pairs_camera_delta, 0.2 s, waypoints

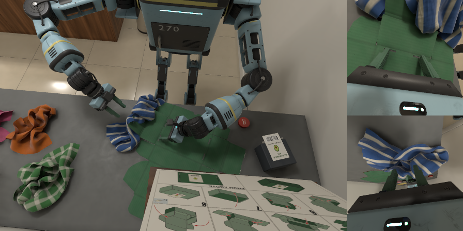R -241 -23 891, 57 56 60, 38 -83 41, 43. L -39 70 943, -65 10 75, 35 -83 42, 80. Base. Camera 896, 3 -44 -90

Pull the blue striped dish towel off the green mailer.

R: position x=+5 y=+25 z=+34 rotation rx=+0.0 ry=+0.2 rz=+0.4 grip=+37 | L: position x=+0 y=+3 z=+9 rotation rx=+0.1 ry=+0.7 rz=-0.3 grip=+1 | base forward=+0 left=+0 turn_left=+0.0
